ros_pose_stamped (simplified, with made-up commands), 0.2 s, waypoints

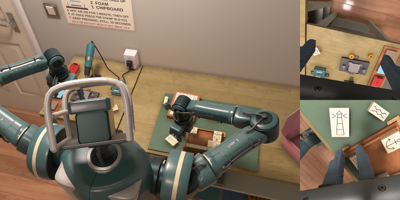R 357 -162 80, 0 0 -100, 94 -33 0, 21. L 343 309 238, 0 0 -100, 0 100 0, 110. Base. Camera -354 -290 1183, 61 22 -77, 27 -96 -6
right_pose: {position: {x: 0.3565, y: -0.1617, z: 0.0803}, orientation: {x: 0.815, y: 0.580, z: -0.002, w: 0.001}}
right_gripper: {position: 0.0207}
left_pose: {position: {x: 0.3428, y: 0.3094, z: 0.2375}, orientation: {x: -0.001, y: 1.000, z: 0.000, w: 0.000}}
left_gripper: {position: 0.1100}
base: {forward: 0.0000, left: 0.0000, turn_left: 0.000}

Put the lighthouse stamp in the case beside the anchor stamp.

right_pose: {position: {x: 0.3616, y: -0.1193, z: 0.0684}, orientation: {x: 0.876, y: 0.483, z: 0.003, w: 0.001}}
right_gripper: {position: 0.0427}
left_pose: {position: {x: 0.3428, y: 0.3093, z: 0.2377}, orientation: {x: 0.000, y: 1.000, z: 0.000, w: 0.000}}
base: {forward: 0.0000, left: -0.0002, turn_left: 0.000}
